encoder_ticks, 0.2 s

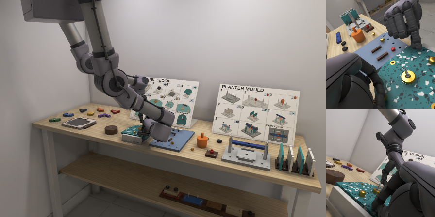R joints 6 -3 52 83 -68 -102, 357 4 53, 0 65 -76, 42 69 59, 0, tips 10 46 119, 21 49 125, 5 44 68, -12 41 61, -27 38 55. L joints 17 -6 57 32 -70 -72, 438 110 48, -19 -3 -98, -39 92 4, 0, tips 15 -40 107, 21 -49 108, 5 -44 66, -12 -41 59, -27 -38 54. Torso joints 790. Base. Camera -205 -932 511, 57 77 -28, 81 -59 2
2121,2014,2644,2988,1278,892,0,10,46,119,21,49,125,5,44,68,-12,41,61,-27,38,55,2237,1982,2697,2412,1249,1226,0,15,-40,107,21,-49,108,5,-44,66,-12,-41,59,-27,-38,54,790,0,0,2048

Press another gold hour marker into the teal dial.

2117,2014,2655,2983,1279,900,0,10,43,121,21,51,126,5,44,69,-11,41,61,-27,38,55,2235,1981,2699,2409,1247,1229,0,16,-44,105,21,-47,106,5,-44,65,-11,-41,57,-27,-39,53,790,0,0,2048
